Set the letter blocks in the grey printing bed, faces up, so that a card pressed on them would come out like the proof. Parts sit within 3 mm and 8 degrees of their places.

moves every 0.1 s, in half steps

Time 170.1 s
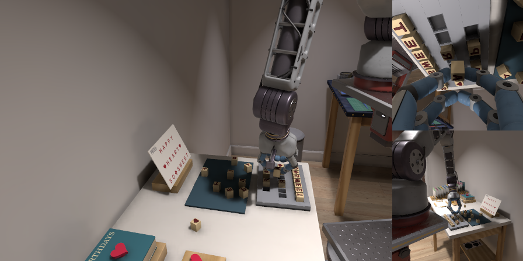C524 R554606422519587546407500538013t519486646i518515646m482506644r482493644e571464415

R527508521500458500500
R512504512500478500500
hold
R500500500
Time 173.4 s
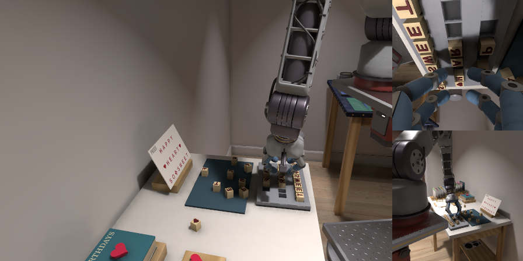C524 R556608424517586548406500533026t519479647i518521646m482520646r482480646e572465412

R486492492500570500500
R482492489500584500500
R480492487500592500500
R478492487500594500500
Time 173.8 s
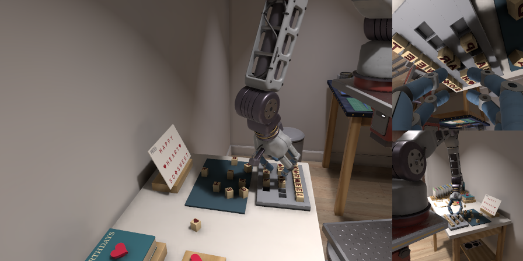C524 R553606421540586532437500578026t519479647i518521646m482520646r482479646e565467421

R476492487500594500500
R475494485498594500500
R475496485498596500500
R473496483500596502500
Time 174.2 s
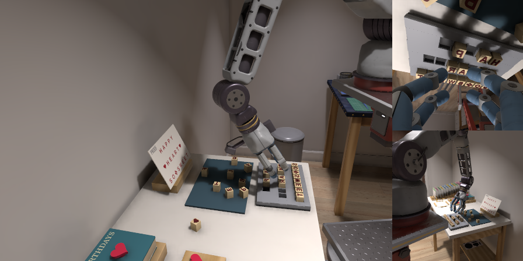C524 R549605417551586500499500600026t519479647i518521646m482520646r482479646e559468433

R471496483500596500500
R471498483500594500500
R472500487500594500500
R471500485500594502500
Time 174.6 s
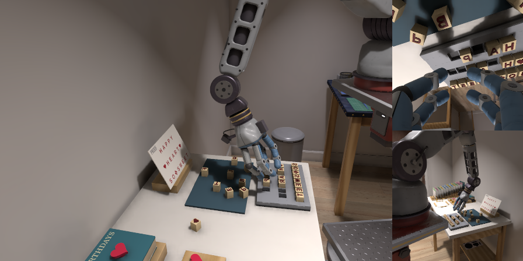C524 R543604413540586469561499579026t519479647i518521646m482520646r482479646e557465442

R469500485498596502500
R469502485498596502500
R470504487500594500500
R470504489500588500500
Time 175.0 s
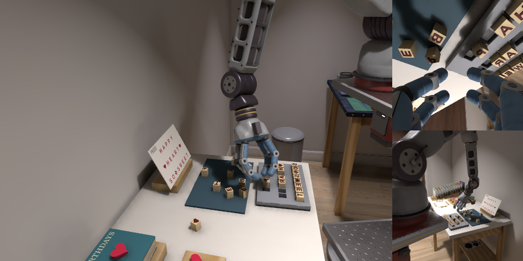C524 R536605409512586451597500524026t519479647i518521646m482520646r482479646e558461447

R472502489500584500500
R474504491500580500500
R474504491500576500500
R474506493500574502500
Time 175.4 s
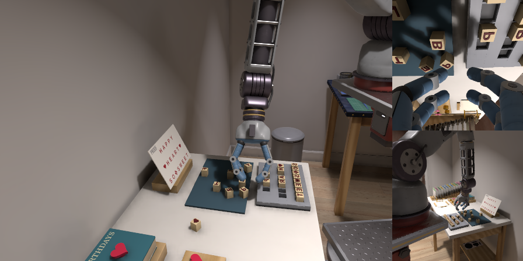C524 R529606407485587452595499468026t519479647i518521646m482520646r482479646e560459443

R474506493500574502500
R478508495500574500500
R482506497500560500500
R488504498500542500500
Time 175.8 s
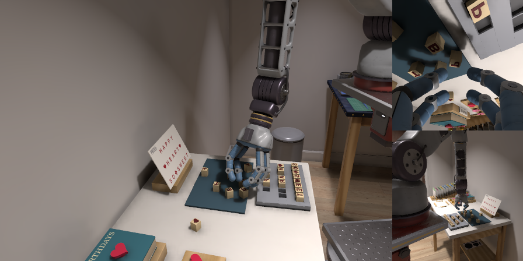C524 R524607407464587465569500428026t519479647i518521646m482520646r482479646e563460435

R492502498500522500500
R496500498
hold
hold
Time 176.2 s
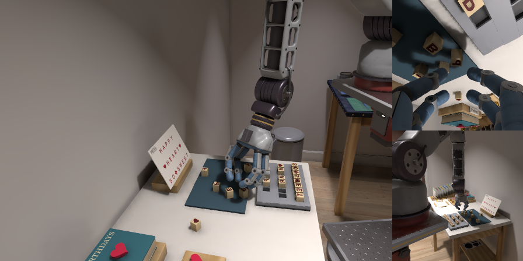C524 R523607407461587469562500422026t519479647i518521646m482520646r482479646e564460433

R498510502500502500500
R498520502
R498528500500502500500
R498528500
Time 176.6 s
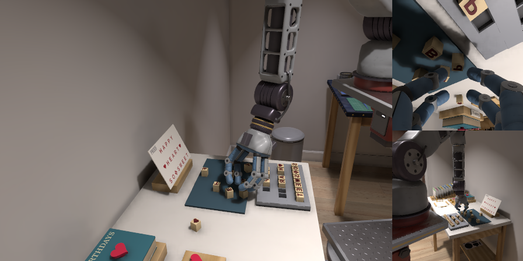C524 R523611407461587469561500421026t519479647i518521646m482520646r482479646e562463432

R498524500
R498516500
R500508500
hold
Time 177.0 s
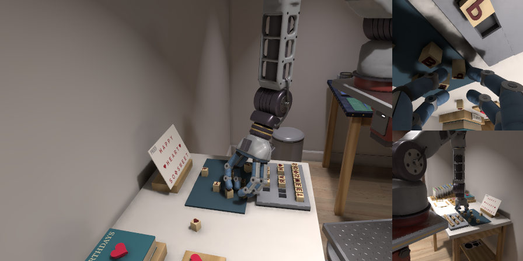C524 R523614407461587469561500421026t519479647i518521646m482520646r482479646e560466431

hold
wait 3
R502500498
hold
hold
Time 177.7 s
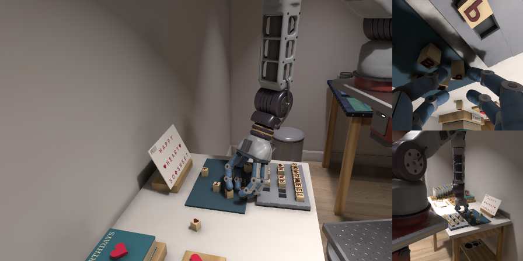C524 R523614407461587469561500421026t519479647i518521646m482520646r482479646e560466431

hold
Rt500503500i500497500m500497500r500503500
R500502500t500505500i500496500m500496500r500504500
Rt500505500i500496500r500504500
R500500500t500505500i500496500m500496500r500504500
Rt500504500i500496500m500496500r500504500
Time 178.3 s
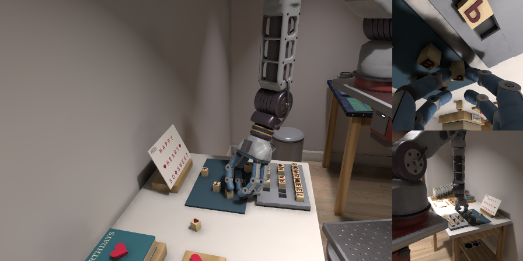C524 R523615407461587469561500421017t519485647i518517646m482516646r482484646e560467431

R500494500t500501500i500500501m500499500r500501500
R500486500t500503498i500495498m500497498r500504498
R500474500t500507497i500489496m500492497r500508497
R500464500t500509496i500486494m500489495r500511495
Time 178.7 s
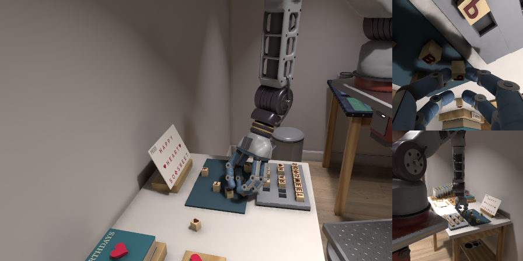C524 R523612407461587469561500421014t519486646i518516646m482512645r482488645e561464431

R500458500m500492497r500508497
R504470500502488500500t500509496i500487495m500495498r500505498
R508486502502472500500t500509497m500496499
R510496506500452500500
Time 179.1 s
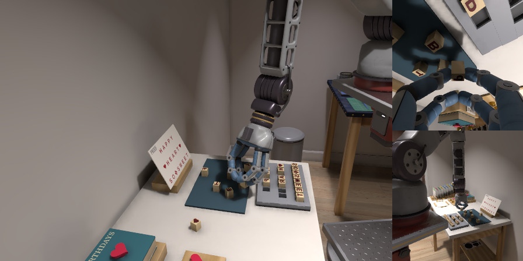C524 R524606407463587467568500427013t519486646i518515646m482507643r482494643e564459434

R512496506498436500500
R514496508500430500500
R516496507500428500500
R516494507500428500500
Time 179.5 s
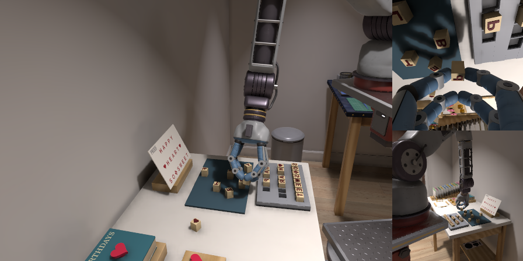C524 R527605407482587454593501464013t519486646i518515646m482506643r482494643e561459443

R516496509500428500500
R518496509500426500500
R520498511500420498500
R522498513500412498500
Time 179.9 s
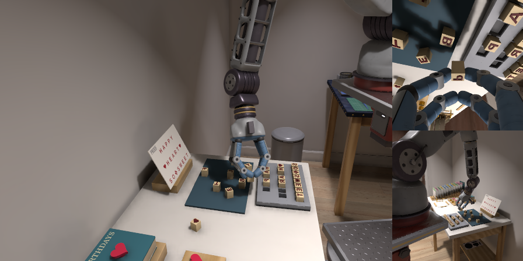C524 R531604409507587450599501516013t519486646i518515646m482506643r482493643e558461447

R525498517502404500500
R523498519502400500500
R523500519502400500500
R521502519502402498500
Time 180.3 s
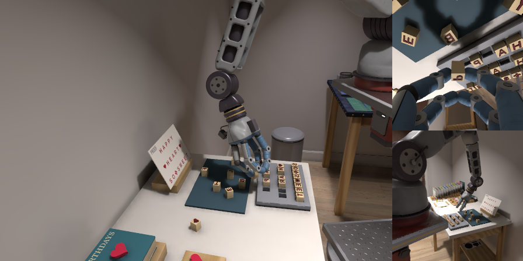C524 R537604413537587467567500574013t519486646i518515646m482506643r482493643e556465444

R521500519500402498500
R521502519500402500500
R519502519500402500500
R519502517502402500500
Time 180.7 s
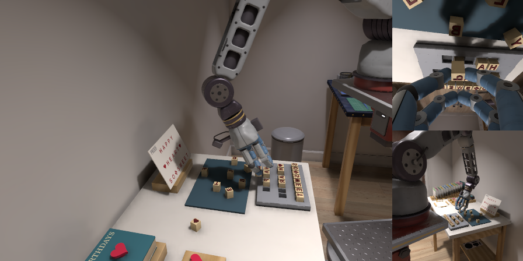C524 R541604418550587497505500600013t519486646i518515646m482506643r482493643e557469436

R515504518502402500500
R517504517502402500500
R515506518502402500500
R513506516500402500500
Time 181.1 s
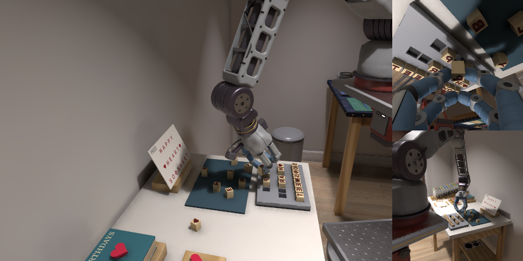C524 R544605423540587530440500580013t519486646i518515646m482506643r482493643e562469425

R513506516500406500500
R510506514500412500500
R508506510502426500500
R506504506502444500500
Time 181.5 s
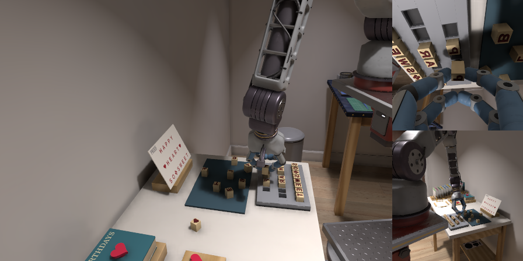C524 R546606426515587548405500530013t519486646i518515646m482506643r482493643e569465417

R504502504500464500500
hold
R500500502500496500500
hold
hold
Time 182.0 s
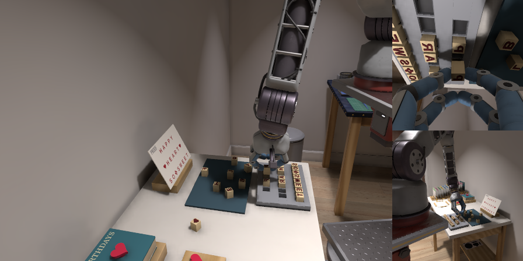C524 R546606427507586550401500514013t519486646i518515646m482506643r482493643e570464415

hold
hold
hold
R498500500
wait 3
R502508500502506502500
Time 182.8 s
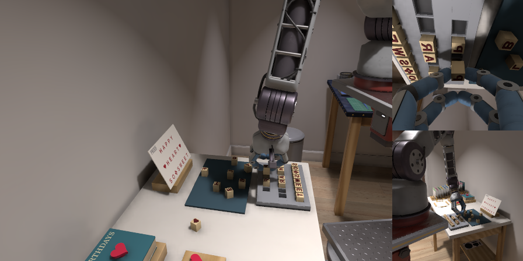C524 R546606427507586550401500514013t519486646i518515646m482506643r482493643e570464415

R504516498502510502500
R504522498502508502500
R502524500
R500524500
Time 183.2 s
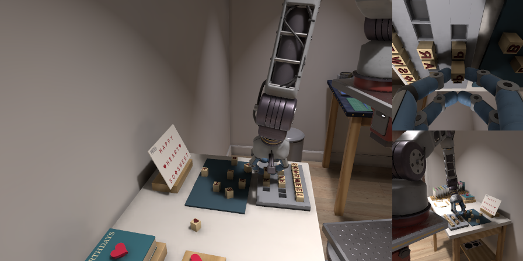C524 R546610427509586551402499519013t519486646i518515646m482506643r482493643e569468414

R498520500
R500516500
R500512500
hold
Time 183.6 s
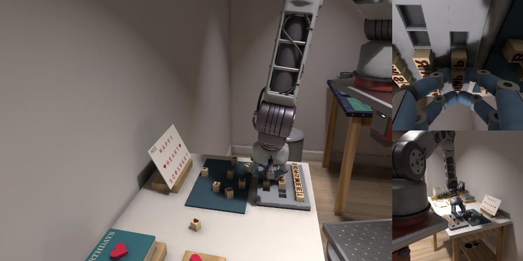C524 R546614427509586550402499519013t519486646i518515646m482506643r482493643e568471413

R500504500
hold
R500500500
R500500500t500507497i500491497m500497499r500503499
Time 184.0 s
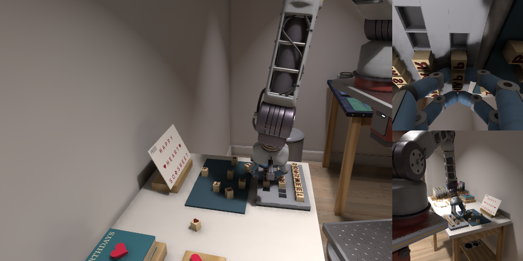C524 R546614427509586550402499519013t518486646i518515646m482506643r482493643e568471413

Rt500502499i500497499m500499500r500501500
R500502500t500499500i500501500m500501500r500499500
hold
R500500500t500499500m500501500r500499500
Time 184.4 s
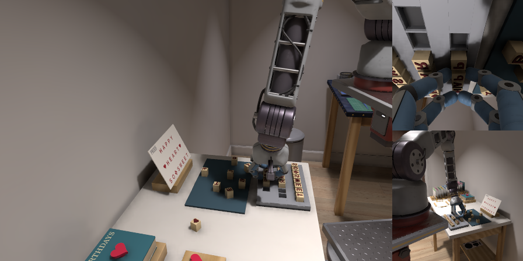C524 R546614427509586550402499519016t518485646i518517646m482507643r482492643e568471413

R500498500t500498500i500500499m500501500r500499500
R500496500t500496500i500502500m500503500r500497500
R500490500t500494500i500505500m500508501r500492501
R500482500t500496500m500510502r500491502
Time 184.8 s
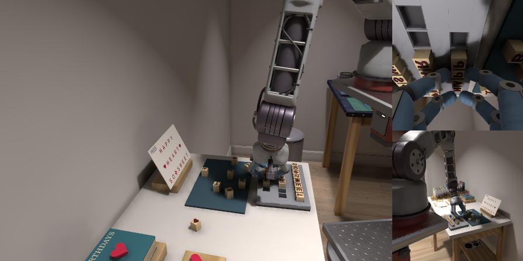C524 R546613427509586550402499519022t518481646i518519646m482511644r482489643e568471413

R500474500m500509502r500491502
R500470500500502500500i500500501m500506502r500494502
R496476498500512500500
R492486494500528500500m500502501r500498501
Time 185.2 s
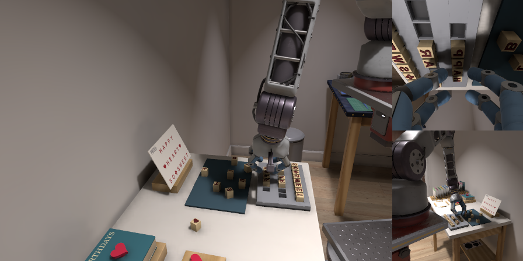C524 R546608426510586550402498522026t518479646i518522647m482519646r482480646e569466415

R484492491500550500500i500499500
R478492489500568500500
R471490485498582500500
R469490481498588500500
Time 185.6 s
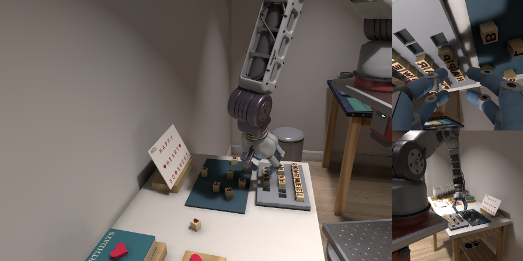C524 R542606424530586541421498561026t518479646i518521647m482520646r482480646e564469420

R469490481498592500500
R467492479498592500500
R465494479498592500500
R465498479498590500500
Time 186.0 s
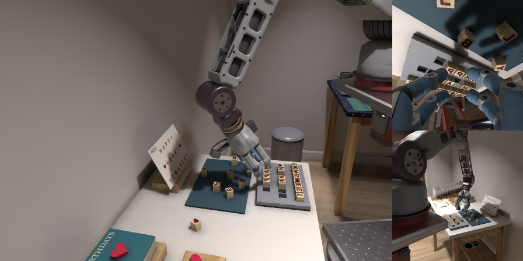C524 R536604418548587514474499597026t518479646i518521647m482520646r482480646e557473430

R465500479498590500500
R463500479498592500500
R463502479500592500500
R463504479500592500500
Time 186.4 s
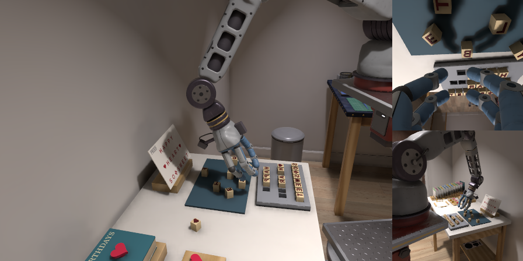C524 R529604413547587482537499593026t518479646i518521647m482520646r482480646e553474440

R463508477498592502500
R461508479498590502500
R465508481500584502500
R469508485500574500500
